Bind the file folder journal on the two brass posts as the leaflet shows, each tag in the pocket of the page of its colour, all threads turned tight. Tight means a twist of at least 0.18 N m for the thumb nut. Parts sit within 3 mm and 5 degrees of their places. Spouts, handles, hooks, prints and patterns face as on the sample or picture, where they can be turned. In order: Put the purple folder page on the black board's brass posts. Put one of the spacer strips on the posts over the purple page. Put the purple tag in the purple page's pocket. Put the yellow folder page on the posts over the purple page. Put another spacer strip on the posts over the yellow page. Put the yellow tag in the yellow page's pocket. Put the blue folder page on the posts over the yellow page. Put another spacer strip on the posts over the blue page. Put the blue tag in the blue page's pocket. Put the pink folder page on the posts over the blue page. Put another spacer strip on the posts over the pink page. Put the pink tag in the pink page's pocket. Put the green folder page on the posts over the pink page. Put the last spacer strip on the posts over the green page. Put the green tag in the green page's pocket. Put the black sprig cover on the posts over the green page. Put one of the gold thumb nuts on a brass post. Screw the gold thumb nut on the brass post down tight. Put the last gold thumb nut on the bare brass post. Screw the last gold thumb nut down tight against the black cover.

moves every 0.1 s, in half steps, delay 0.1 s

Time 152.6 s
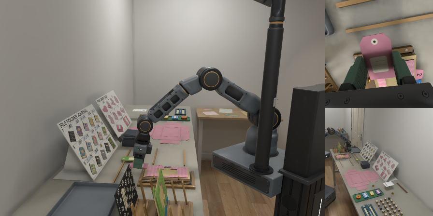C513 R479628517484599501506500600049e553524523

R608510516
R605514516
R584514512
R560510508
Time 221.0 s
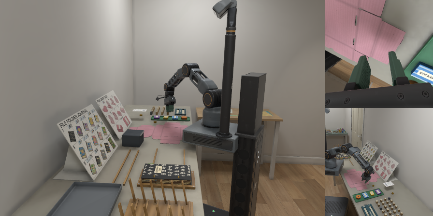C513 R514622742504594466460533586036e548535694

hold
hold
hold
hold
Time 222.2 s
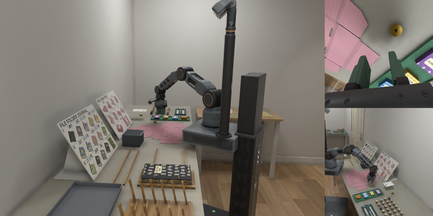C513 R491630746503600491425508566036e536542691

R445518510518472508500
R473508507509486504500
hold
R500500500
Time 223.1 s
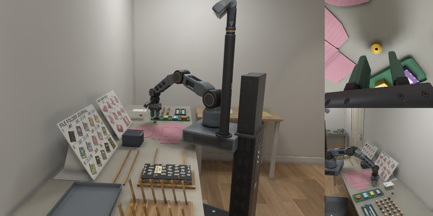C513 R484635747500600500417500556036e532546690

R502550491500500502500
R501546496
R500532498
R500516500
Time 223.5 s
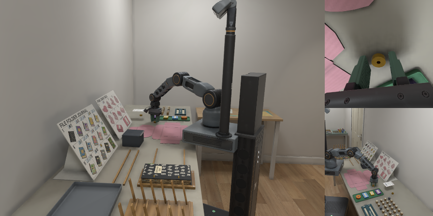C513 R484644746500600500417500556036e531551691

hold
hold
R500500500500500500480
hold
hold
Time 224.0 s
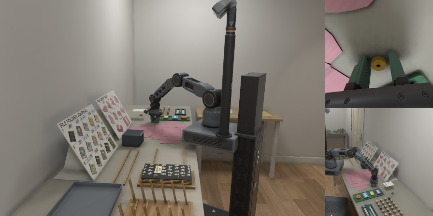C513 R484645746500600500417500556033e531551691

hold
hold
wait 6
R500498498
hold
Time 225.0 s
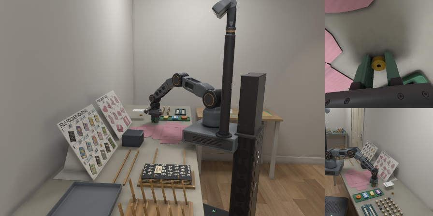C513 R484645746500600500417500556024e531551691

hold
hold
R500480498
R499464490500498500500
R501464454500492500500
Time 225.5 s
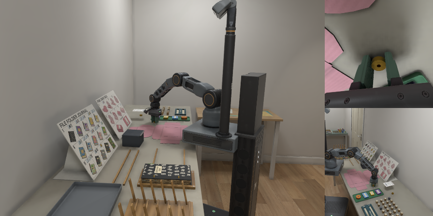C513 R484642745499600500417499556024e532547690

R504478417500486498500
R502486394500484498500
R503492390500484500500
R505494389500484500500
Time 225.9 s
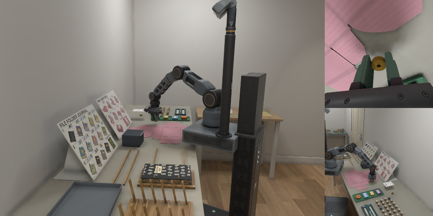C513 R484638728500600500412500548024e531533680

R505494389498484500500
R503494390498484500500
R503496390500484498500
R503496390500484498500
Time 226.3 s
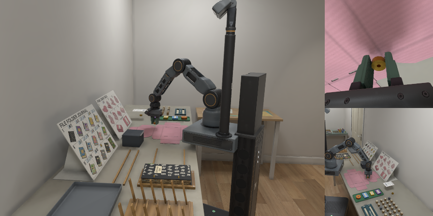C513 R485636704500600500407499537024e531523668

R503496390498484500500
R504494392498484500500
R504494392500484500500
R503494390500482500500
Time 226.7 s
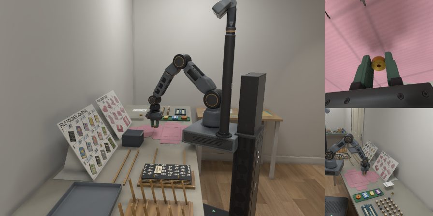C513 R486635680500600500403500526024e531516656

R503496390498484500500
R503496390498484499500
R504494392500484498500
R504494392500484500500
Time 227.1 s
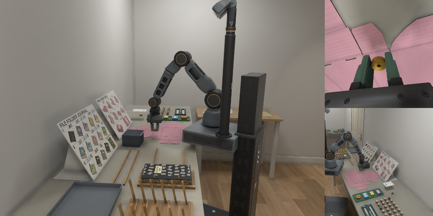C513 R487635657500600500401500514024e531512644

R504496392498484500500
R501496390498484500500
R502494392500484500500
R501494390500482500500
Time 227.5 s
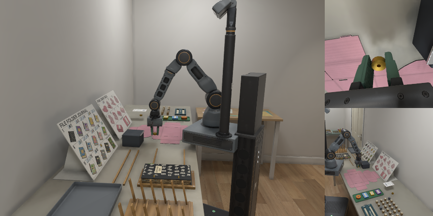C513 R488634633500600501400500502024e532511632

R501494390498482500500
R501496390498484500500
R501496390498484500500
R501496390500484498500
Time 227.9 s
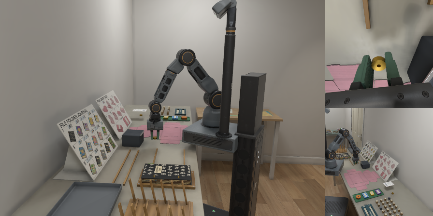C513 R488632610499600501401500489024e533511620

R499494389500484498500
R499494391498484500500
R501494388498484500500
R501496390500484500500
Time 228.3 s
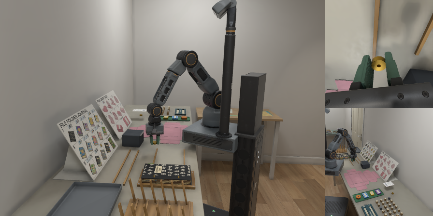C513 R489631586500600500403500477024e535514608

R501496388500484500500
R501496390498484500500
R501494390498484500500
R501494390500484500500
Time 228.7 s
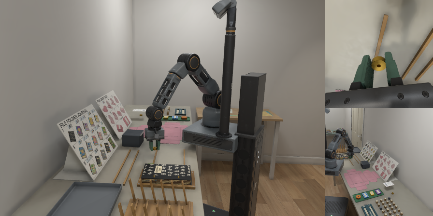C513 R490630562500600500406500466024e536519597

R501496390500484500500
R501496390498484500500
R503494388498484500500
R503494390500484500500
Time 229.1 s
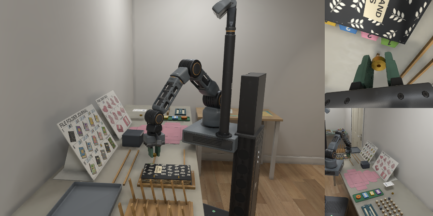C513 R490629539500600500411500455024e536528586

R501496390500484500500
R502496392498484500500
R503496398498484500500
R502496419498488500500
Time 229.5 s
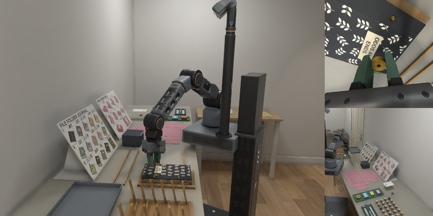C513 R491628515500600501417500444024e537542575

R500496444498492500500
R499498471
R499498490500498500500
hold
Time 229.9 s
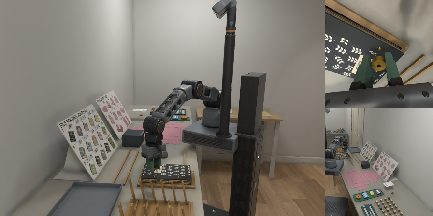C513 R492628505500600500420500440024e537550571

hold
R501514496
R502528491
R502528493
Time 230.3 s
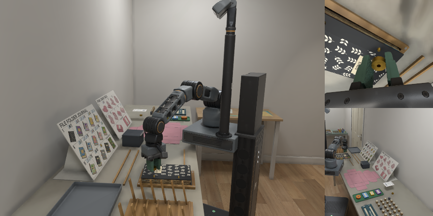C513 R492630504500600500420500440024e537553570

R501518498
R500512502
R500510500
R500506500
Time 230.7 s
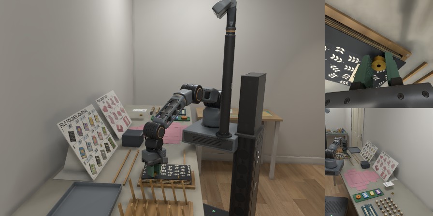C513 R492634504500600500420500440024e537555570

R500504500
hold
R500502500
hold
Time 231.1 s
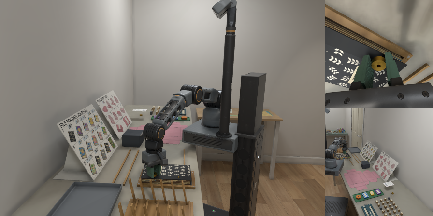C513 R492635504500600500420500440024e537556570

hold
R500500500500530500500
R500500500500564500500
R500500500498588500500
R500500500498600500500
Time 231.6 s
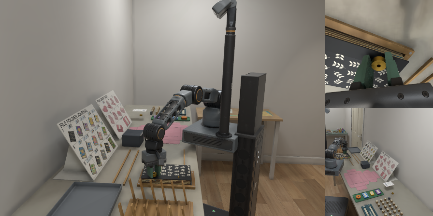C513 R492635504500600500406500467024e537556570

R500500500500606502500
R500500500500608502500
R500500500500608502500
R500500500500608502500
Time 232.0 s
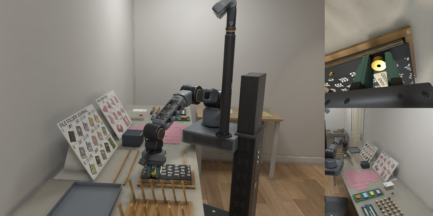C513 R492635504500600500410500543024e537556570

R500500500500606502500
R500500500500606502500
R500500500500608502500
R500500500500608502500
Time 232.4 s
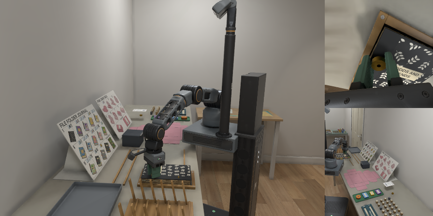C513 R492635504500600500467500594024e537556570

R500500500500608502500
R500500500500608502500
R500500500500608502500
R500500500500608502500
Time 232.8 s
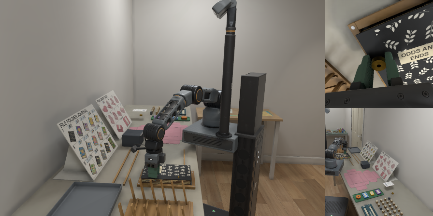C513 R492635504500600500544500590024e537556570

R500500500500608502500
R500500500499608502500
R500500500499606502500
R500500500498604500500
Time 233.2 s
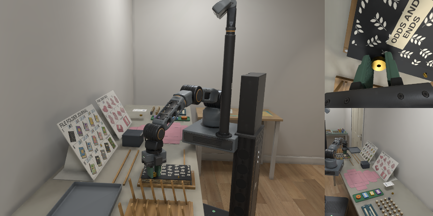C513 R492635504500600500595500531024e537556570

R500500500498594500500
R500500500500578500510
R500500500500546500509
R500500500500510500500
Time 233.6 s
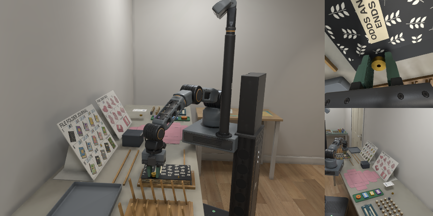C513 R492635504500600500595500469024e537556570

R500498500500470500500
R500498500500436500500
R500500502500410500500
R500500502500396500500
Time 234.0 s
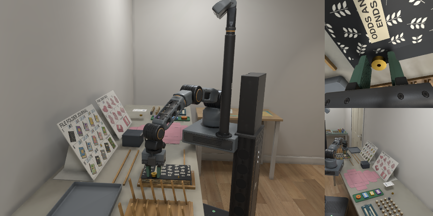C513 R492635504500600500600500497033e537556570

R500500500500390500500
R500498500500390500500
R500500500500390498500
R500500500500390498500
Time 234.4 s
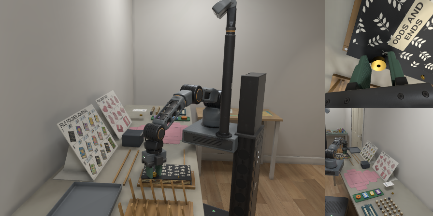C513 R492635504500600500571500570033e537555570

R498500500500388500500
R500498500500390500500
R500498500500388500500
R500500500500390500500
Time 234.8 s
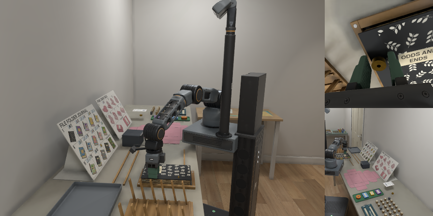C513 R492635504500600500497500600033e537555570

R500500500502390500500
R500500500501390498500
R500500500500390498500
R500500502500388500500
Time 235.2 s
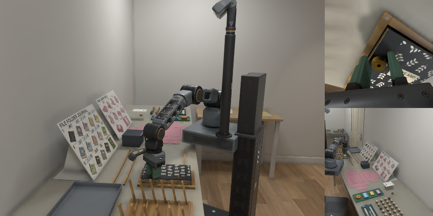C513 R492635504500600500426500567033e537556570

R500500502500388500500
R500500500500390500500
R500500500500390498500
R500498500500390498500
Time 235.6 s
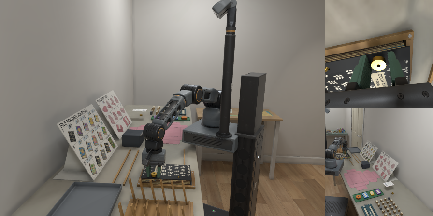C513 R492635504500600500400500491033e537555570

R500500500500390500500
R500500500500390500500
R500500500500390500500
R500500502500394500500
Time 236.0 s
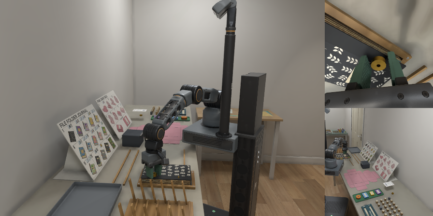C513 R492635504500600500438500422033e537556570

R500500502500418500500
R500498500500446500500
R500498500500460500500
R500500500500464500500
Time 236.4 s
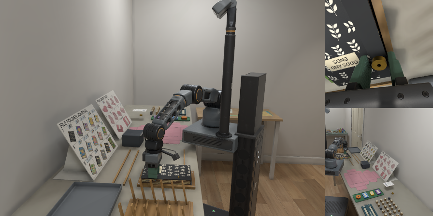C513 R492635504500600500488500401033e537555570

R500500500500464500500
R500500500500462500500
R500500500500448500500
R500500500500438500484
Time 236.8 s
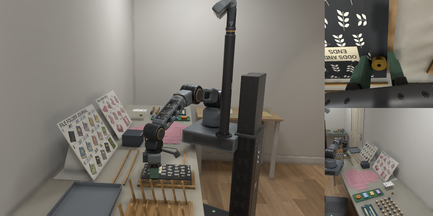C513 R492635504500600500517500401033e537555570

R500500500500456500500
R500500500500482500500
R500500500500496500500
hold
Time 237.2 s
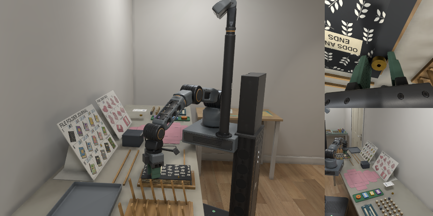C513 R492635504499600500542500409027e537556570

hold
hold
R500500502500500500492
hold
hold
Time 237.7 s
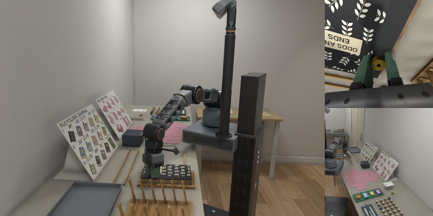C513 R492635504499600500542500409024e537555570

R500500502500532500500
R500500500500566500500
R500500500500590500500
R500500500500604500500
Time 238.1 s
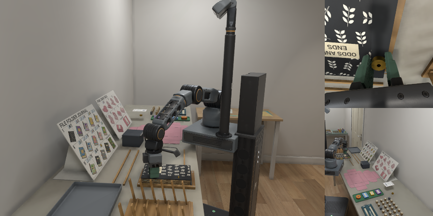C513 R492635504500600500503500400024e537556570

R500500500500610500500
R500500500500610500500
R500500500500610502500
R500500500500612502500
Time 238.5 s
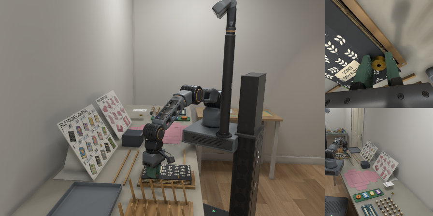C513 R492635504500600500429500429024e537556570

R500500500500612502500
R500500500500612500500
R500500500500612502500
R500500498500612502500
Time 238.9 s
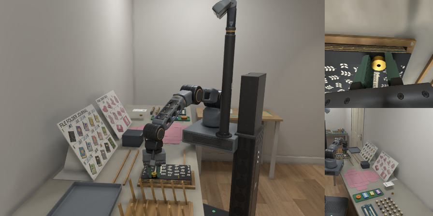C513 R492635504500600501400500505024e537556570

R500500498499610502500
R500500500499612502500
R500500500500612502500
R500500500500610502500
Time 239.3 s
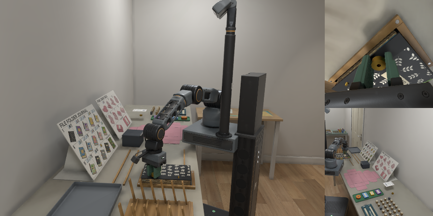C513 R492635504500600500435500576024e537556570

R500500500500610502500
R498500500500612502500
R498500500500612502500
R498500500500612502500
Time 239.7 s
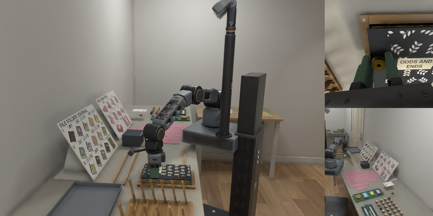C513 R492635504500600500511500599024e537556570

R498500500500612502500
R500500500500610502500
R500500502500610500500
R500500502500610500500
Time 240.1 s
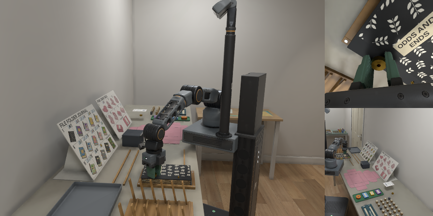C513 R492635504500600500580500560024e537556570

R500500502500612502500
R500500502500610502500
R500500502500598502500
R500500500500580500510
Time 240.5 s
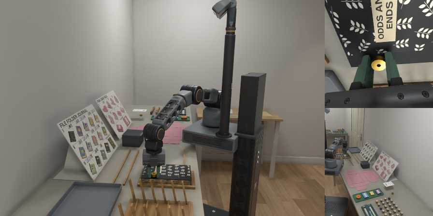C513 R492635504500600500599500486024e537556570

R500500500500546500509
R500500500500516502500
hold
hold
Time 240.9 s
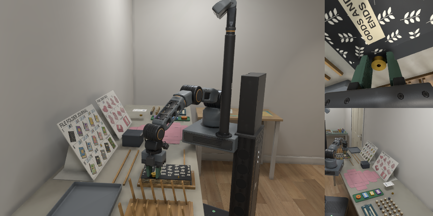C513 R492635504500600500594500465033e537556570

R500500500500498500500
R500500500500492500500
R500500500500468500500
R500500502500438500500
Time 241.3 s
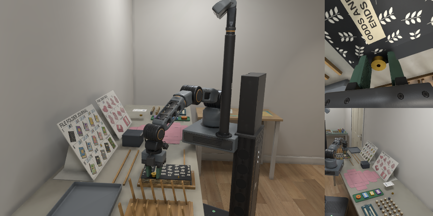C513 R492635504500600500597500475033e537556570

R500498502500412498500
R500498500500396498500
R500500500500390498500
R500500500500390500500
